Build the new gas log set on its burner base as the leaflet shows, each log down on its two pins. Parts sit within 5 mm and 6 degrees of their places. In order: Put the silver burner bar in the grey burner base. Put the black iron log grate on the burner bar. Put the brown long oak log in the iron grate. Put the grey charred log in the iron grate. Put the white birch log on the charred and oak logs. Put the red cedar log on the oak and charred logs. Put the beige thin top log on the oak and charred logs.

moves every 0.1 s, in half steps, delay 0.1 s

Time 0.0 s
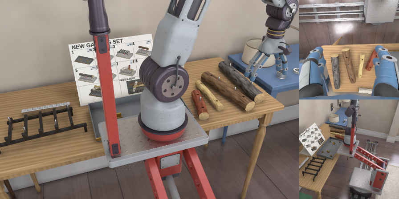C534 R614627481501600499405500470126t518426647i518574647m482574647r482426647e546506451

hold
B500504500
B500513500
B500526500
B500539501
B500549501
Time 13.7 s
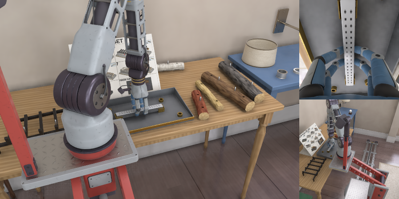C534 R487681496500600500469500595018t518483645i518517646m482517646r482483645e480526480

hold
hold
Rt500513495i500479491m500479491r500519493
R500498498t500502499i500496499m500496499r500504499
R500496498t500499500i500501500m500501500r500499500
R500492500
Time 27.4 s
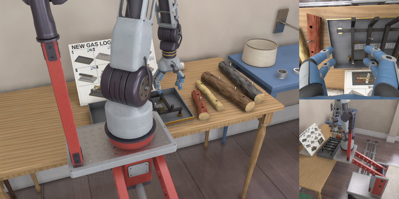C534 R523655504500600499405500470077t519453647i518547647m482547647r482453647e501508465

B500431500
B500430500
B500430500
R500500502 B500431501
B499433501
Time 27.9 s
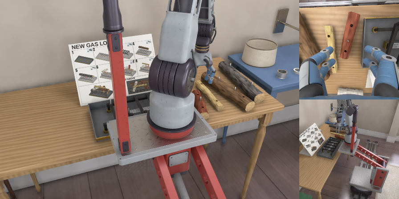C534 R559655516500600499405500470077t519453647i518547647m482547647r482453647e537508477

R500500500 B499437500
B500441500
B500446500
B500451500
B500458500
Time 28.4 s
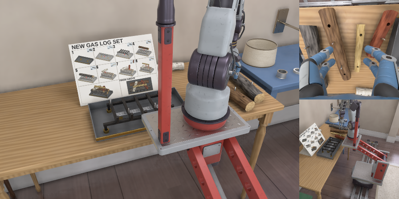C534 R590655526500600499405500469077t519453647i518547647m482547647r482453647e569508487

B499466500
B500475500
B501483500
B500491500
hold
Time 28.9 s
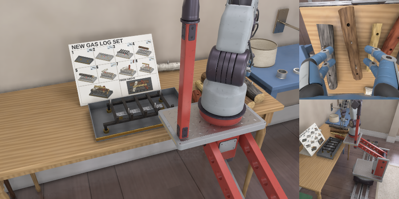C534 R604655531500600499405500469077t519453647i518547647m482547647r482453647e585508493

hold
hold
hold
R500498500
R495488503500496500500
R488484505500490500500
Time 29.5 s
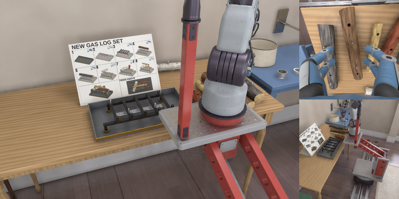C534 R604654531500600499405500469077t519453647i518547647m482547647r482453647e585508493

R479500509500482500500
R474522512502478500500
R480540507502482500500
R489544501
R496530501500498500500
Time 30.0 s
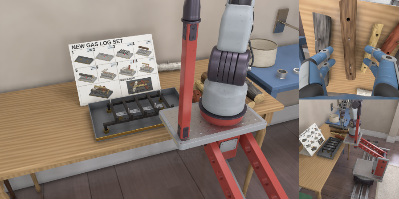C534 R599659533500600500411500455077t519453647i518547647m482547647r482453647e584509496

R500512500
hold
R500500500
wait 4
R498500500
hold
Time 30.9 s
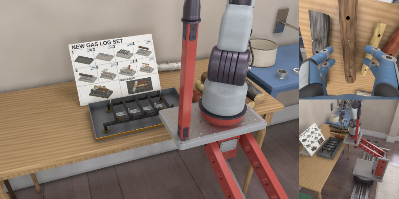C534 R599661533500600500411500455077t519453647i518547647m482547647r482453647e585511500

hold
hold
R493514511t500504500i500497500m500496500r500503500
R488530522500498500500i500495500m500495500r500505500
R487550526t500513499i500482498m500482498r500517498
R490564522t500501500i500498500m500499500r500501500
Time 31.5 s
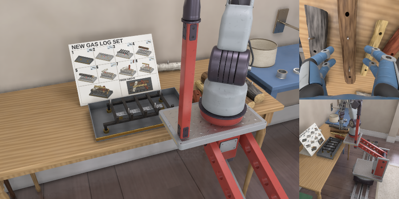C534 R597665536500600500411500454073t519456647i518545647m482544646r482455647e585513505

R492570516r500498500
R496560507
R500542502
R500524500
hold
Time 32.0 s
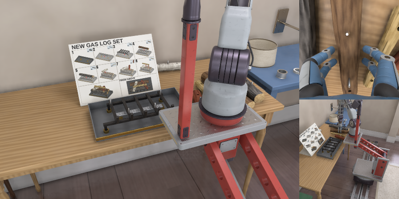C534 R596680539500600500411500454069t519457647i518542647m482542646r482458647e589525520

R500502500
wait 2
Rt500504500i500497500m500496500r500504500
Rt500507500i500493500m500493500r500507500
Rt500510500i500490500m500490500r500510500
Rt500511500i500488500m500489500r500511500
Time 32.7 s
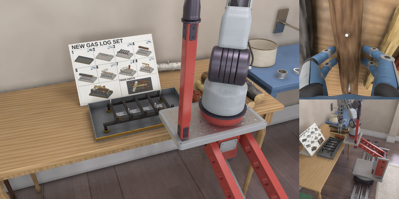C534 R596681539500600500411500454064t519460647i518540647m482540646r482460647e589526521

Rt500503499i500495499m500495499r500505499
Rt500512497i500484496m500484496r500518496
Rt500521494i500471491m500470491r500531491
Rt500526492i500466488m500466488r500536487
R498490500r500535488
R498474500
R496450501500498500500t500524493
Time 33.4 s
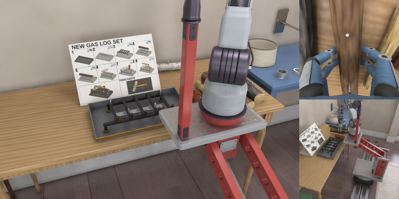C534 R596681539500600500411500454051t519466646i518533646m482533646r482466646e589526521

R486424505500496500500
R470410505500490502500
R451412506500484502500
R434422506500478500500
R421432502500474500500
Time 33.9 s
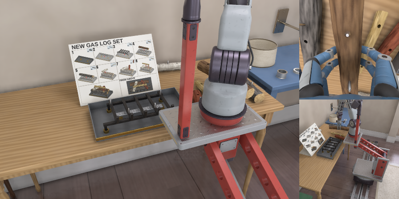C534 R589662540500600500415500448051t519466646i518533646m482533646r482466646e580513505

R413442500500470500500
R407452499500468502500
R403462494500468502500
R399468491501466502500
R398474486500464502500
